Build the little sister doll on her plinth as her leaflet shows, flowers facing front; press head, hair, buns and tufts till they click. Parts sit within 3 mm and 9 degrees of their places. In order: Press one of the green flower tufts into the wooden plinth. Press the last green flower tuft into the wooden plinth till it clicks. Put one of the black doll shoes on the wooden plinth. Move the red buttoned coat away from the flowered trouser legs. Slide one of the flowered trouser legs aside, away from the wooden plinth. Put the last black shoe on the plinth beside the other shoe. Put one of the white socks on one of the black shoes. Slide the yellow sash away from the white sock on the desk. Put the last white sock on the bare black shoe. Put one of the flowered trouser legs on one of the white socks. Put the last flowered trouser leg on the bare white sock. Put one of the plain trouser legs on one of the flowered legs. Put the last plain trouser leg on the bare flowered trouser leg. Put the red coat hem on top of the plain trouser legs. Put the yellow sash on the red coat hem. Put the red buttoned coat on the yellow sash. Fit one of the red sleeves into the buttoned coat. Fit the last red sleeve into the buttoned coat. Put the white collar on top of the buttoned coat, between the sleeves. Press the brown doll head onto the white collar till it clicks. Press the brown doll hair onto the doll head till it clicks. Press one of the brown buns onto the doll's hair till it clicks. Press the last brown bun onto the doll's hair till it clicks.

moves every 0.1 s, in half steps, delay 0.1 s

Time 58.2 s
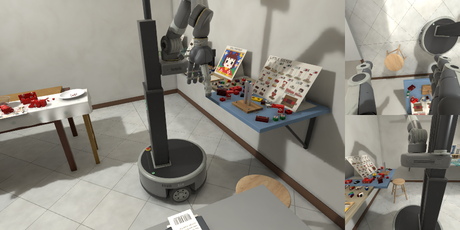C527 R527582484500600500478500597152t500408676i530590678m500590678r470590678e531485579

hold
B500500498
B500500492
B499500484
B499500475
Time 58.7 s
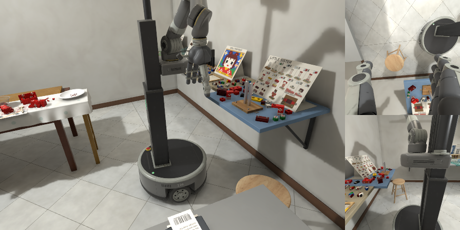C527 R525582483500600500479500598152t500408676i530590678m500590678r470590678e530485578

B499500467
R498500499 B498500460
B498500454
R496500500 B498500447
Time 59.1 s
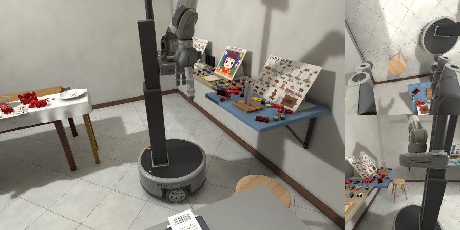C527 R509582479500600500490500599152t500408676i530590678m500590678r470590678e524485573

B498500441
B497500435
B497500431
B497500427
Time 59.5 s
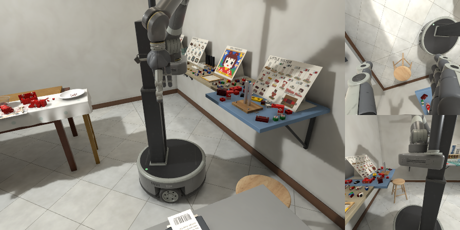C527 R479582476500600500509500600152t500408676i530590678m500590678r470590678e513485566

B497500424
B496500421
B496500419
R497500501 B497500418
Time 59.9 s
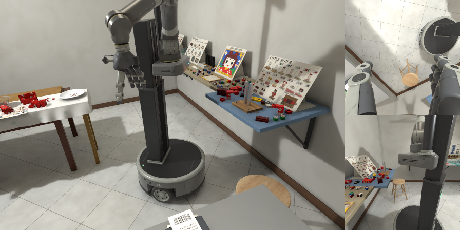C527 R441582480500600500532500595152t500408676i530590678m500590678r470590678e496485560

B497500418
B496500418
B496500420
B497500423
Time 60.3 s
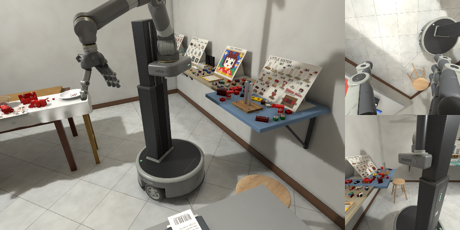C527 R404582494500600500554500584152t500408676i530590678m500590678r470590678e477485558

B497500426
R503498499 B497500429
B497500434
B497500439
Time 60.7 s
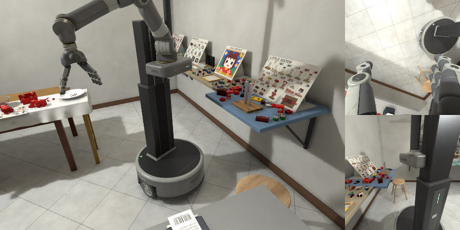C527 R375582514500600500572500570152t500408676i530590678m500590678r470590678e459485560

R503500499 B498500445
B498500452
B498500459
B498500466
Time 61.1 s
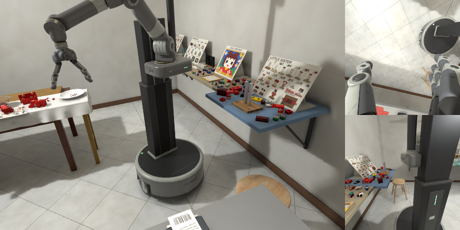C527 R357582533500600500582500557152t500408676i530590678m500590678r470590678e447485565

B499500474
R501500498 B499500481
B499500489
R504500497 B501500496
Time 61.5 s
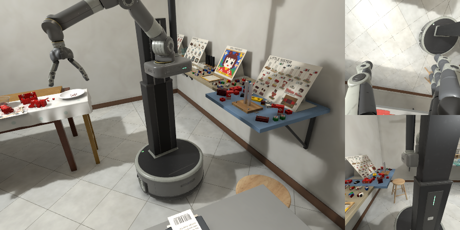C527 R350582542500600500586500551152t500408676i530590678m500590678r470590678e441485568

B509500500
B519500499
R502500496 B530500498
B540500498
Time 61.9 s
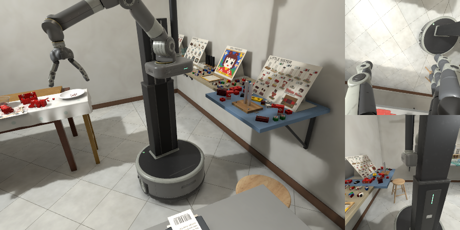C527 R352582538500600500586500550152t500408676i530590678m500590678r470590678e443485565

B549500497
B556500495
B561500494
B564500493
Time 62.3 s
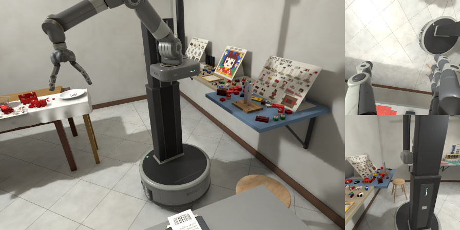C527 R362582520500600500587500549152t500408676i530590678m500590678r470590678e452485547

B565500493
B565500493
B562500493
B556500493
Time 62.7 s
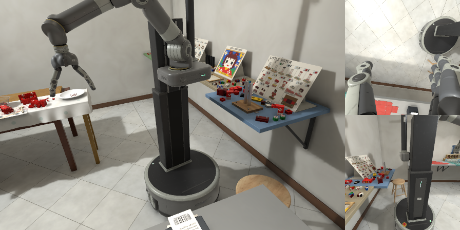C527 R374582497500600500588500548152t500408676i530590678m500590678r470590678e465485523

B549500495
B541500496
B532500496
B521500497
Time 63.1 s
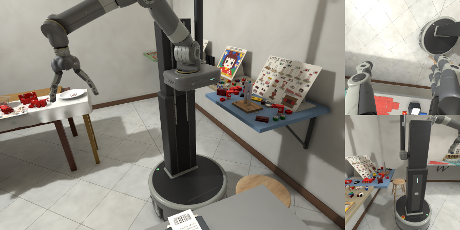C527 R383582481500600500589500546152t500408676i530590678m500590678r470590678e474485504

B509500499
B502500504
B500500513
B500500524
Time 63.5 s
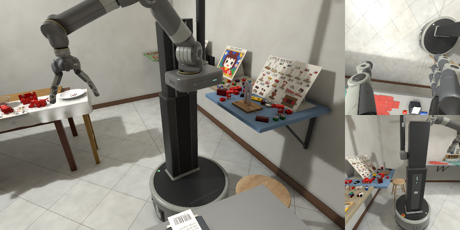C527 R384582478500600500589500547152t500408676i530590678m500590678r470590678e477485499

B500500534
R501498498 B500500543
B500500551
R503500499 B500500559
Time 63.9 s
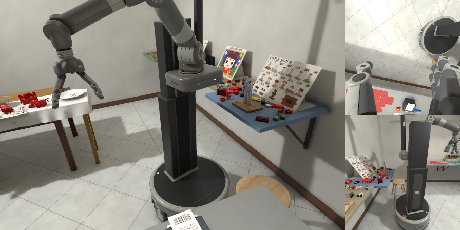C527 R395582463500600500583500556152t500408676i530590678m500590678r470590678e483485496

B500500566
R503500499 B500500571
B500500575
B500500578
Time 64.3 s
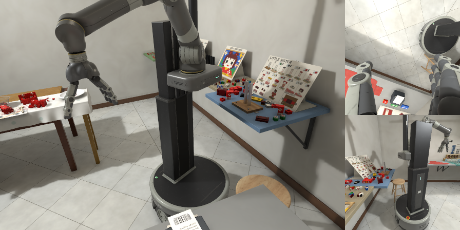C527 R418582441500600500569500572152t500408676i530590678m500590678r470590678e496485491

B501500579
B501500579
B500500577
B500500574
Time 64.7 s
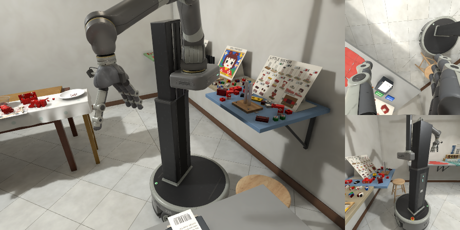C527 R450582422500600500550500587152t500408676i530590678m500590678r470590678e514485489

B500500570
B501500565
B501500558
B500500550
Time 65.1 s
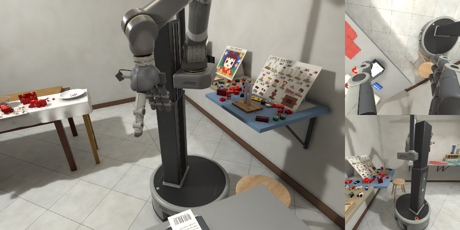C527 R480582412500600500531500595152t500408676i530590678m500590678r470590678e529485491

R497500501 B500500541
B500500532
R498500499 B500500522
B500500512
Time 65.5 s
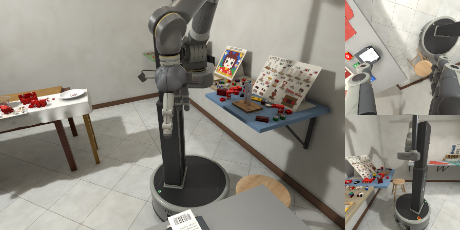C527 R497582409500600500520500598152t500408676i530590678m500590678r470590678e538485494

R497500501
R497500501
hold
hold
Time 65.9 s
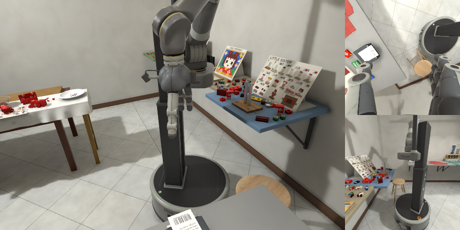C527 R499582409500600500518500598152t500408676i530590678m500590678r470590678e540485494

hold
R500504500
R500518500e500518500
R500534500e500536500
R500546500e500544500
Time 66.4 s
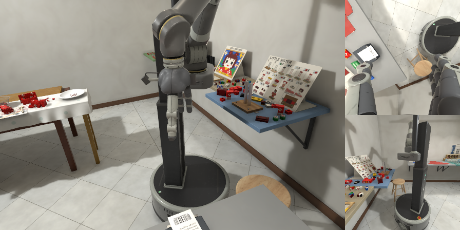C527 R499585409500600500518500598152t500408676i530590678m500590678r470590678e540486494

R500548500e501542498
R499546502e501540498
R500538500e502538501
R500528500e500536504
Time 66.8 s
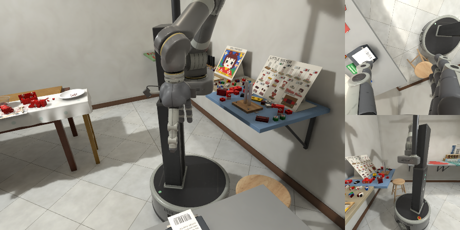C527 R499595409500600500519500598152t500408676i530590678m500590678r470590678e540496494

R502512501e500524504
Re498508504
hold
hold
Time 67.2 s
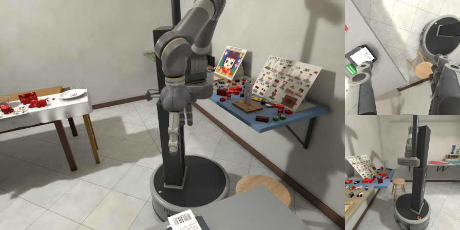C527 R499597409500600500518500598152t500408676i530590678m500590678r470590678e540501495

hold
hold
Ri500506497r500506497
Ri500517492r500517492
Ri500522488r500522488
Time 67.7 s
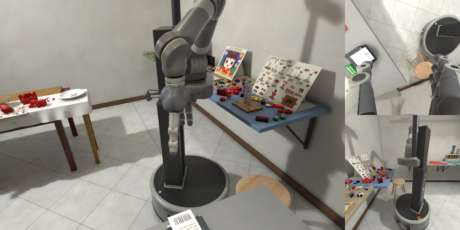C527 R499598409500600500518500598152t500408676i530591678m500590678r470591678e539501494

Ri500522487r500522487
Ri500517488r500517488
Ri500513490r500513490
hold
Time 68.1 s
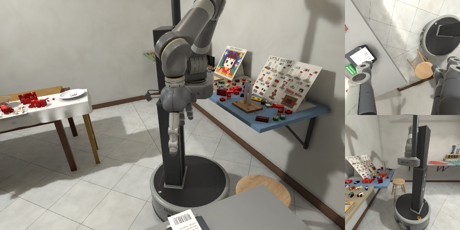C527 R499598409500600500518500598152t500407676i530618663m500590678r470618663e539501494

hold
R517506515500488500500t500504500m500496500
R536512531500474500500t500512500m500488500
R559516552499458502500
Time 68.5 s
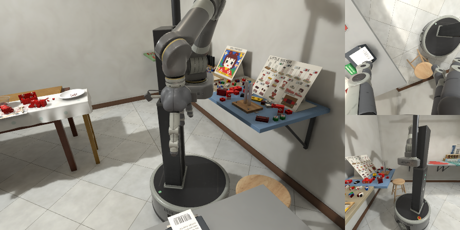C527 R500598410500600500515500599152t500408676i530624658m500589678r470624658e540500496

R576522567499446502500t500510499m500490499
R587526576502438501500t500508499m500490499
R588526579502436501500t500507500m500489500
R589526577502436501500t500507500m500488500
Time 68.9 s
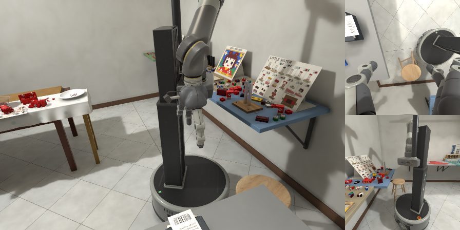C527 R516603423499600499476500597128t500422676i530624658m500574678r470624658e543491509

R590526580503436504500t500507500m500487500
R593528579503436504500t500507500m500488500
R591528578502436501500t500508500m500488500
R588528579502438501500t500508499m500488500
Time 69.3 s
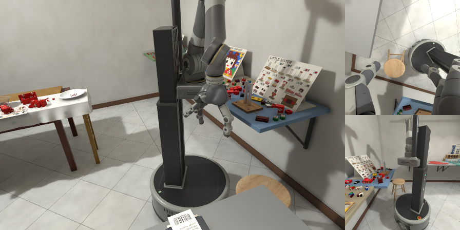C527 R536609440497600499432499574105t500430676i530624658m500559678r470624658e544485523

R588526579504438502500t500509500m500488500
R591526578504438502500t500510500m500495500
R591528578504438502500t500510500m500495500
R590528580504438502500t500510500
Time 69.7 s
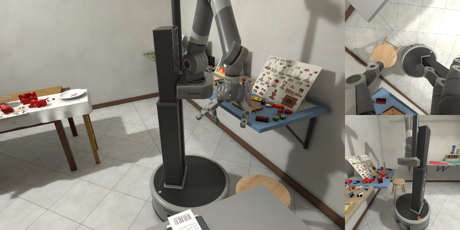C527 R556615458496600499406497533083t500439676i530624658m500546678r470624658e544482532

R590526580504438502500t500509500
R590526580504438502500t500505500m500499500
R591526578504438502500t500505500i500499500m500490499r500499500e518502504
R591526578504438500500t500503500i500501499m500499500r500501499
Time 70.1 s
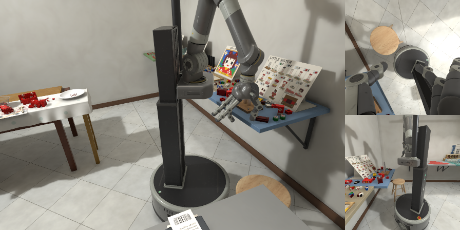C527 R576621475494600499401494485071t500449676i530624658m500543678r470624658e548481537

R589526577506438501500t500501500
R590528580505438503500t500504500m500505501
R593528579504440502500i500504496m500503500r500504496
R593526577504440500500i500503497r500503497
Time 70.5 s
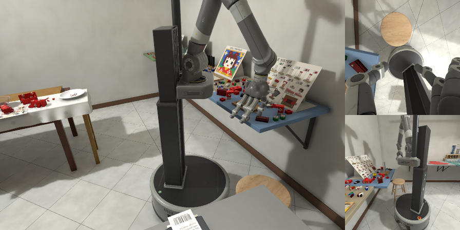C527 R596627493492600499420493441067t500451676i530622659m500542678r470622659e555483537

R591526578505438503500
R591526578505440503500
R593526579507440504500
R592526576507440504500
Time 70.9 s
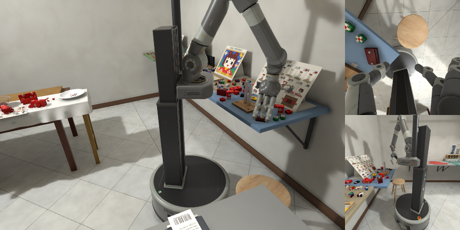C527 R616633510490600498456494410066t500454676i530622659m500543678r470622659e567487538

R591528574506440501500
R589528573506442501500
R578528568505448503500
R550530543504468502500e541532494
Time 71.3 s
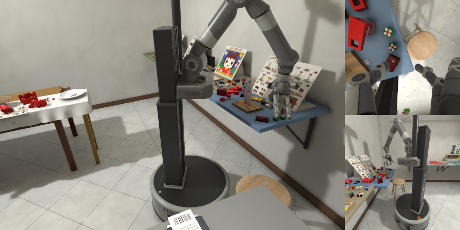C527 R636639526488599498501498400065t500454676i530622659m500543678r470622659e582495538

R521528517503488499500e524522487
R504516502e510510494
R500506500501500498500
hold
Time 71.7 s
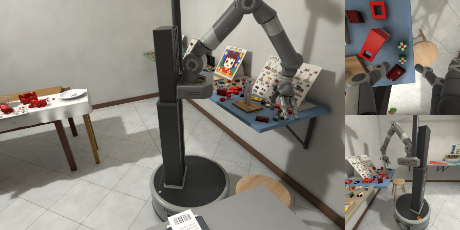C527 R643645532487599498516500401065t500454676i530622659m500543678r470622659e589501537

hold
hold
hold
R500518500t500509500i500502498m500492500r500502498
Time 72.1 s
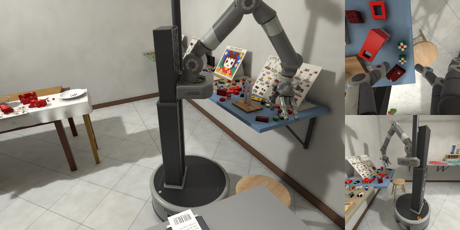C527 R643645532488599498516500401065t500454676i530622659m500543678r470622659e588501537

R499534497t500512500m500488500
R499538497t500512500m500488500
R499532497t500513500i500503497m500488500r500503497
R500520500t500513500m500488500
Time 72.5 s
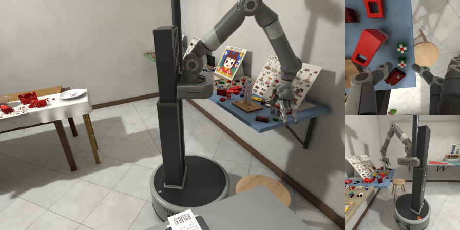C527 R643651532487599498516500401046t500464676i530621660m500533678r470621660e592504537

R500508500t500513500m500488500
R500502500t500503499m500497499
Rt500510496i500501499m500486495r500502499
Rt500505498i500504497m500493498r500504497
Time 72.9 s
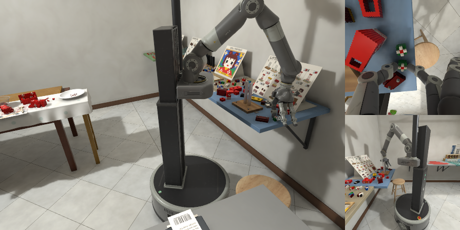C527 R643654532488599498516500401022t500476676i530621661m500522678r470621661e593505536

Rt500513496i500501499m500482494r500500499
Rt500521492i500497502m500471487r500495504
Rt500522491i500492506m500467484r500491507
Ri500492506r500493505
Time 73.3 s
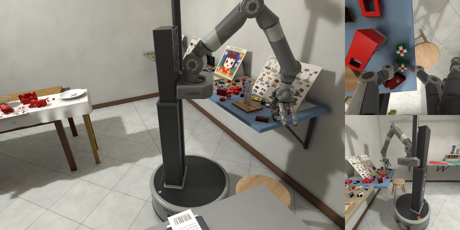C527 R643654532488599498516500401017t500479675i530620661m500519677r470618663e593505536

R500498500i500492506r500496503
R500490500i500492505r500499501
R499480502501502498500i500492505
R496460504501508498500i500492505
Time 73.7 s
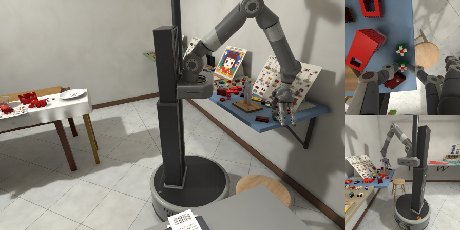C527 R643653532488599498516500401017t500479675i530610668m500519677r470608670e593505536

R488446510500518500500i500492505r500499500
R477462524498540499500i500492504
R466490537499562497500
R456498548499570497500r500495503
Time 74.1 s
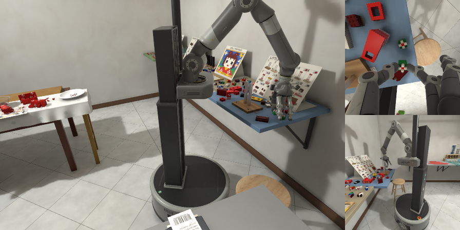C527 R641644535489599500500499400017t500479675i530601674m500519677r470607670e586498540

R448492552501570498500i500496501r500493504
R440484558500570500500
R436480562502570501500e451466532
R436478567502570501500r500497501e446466529
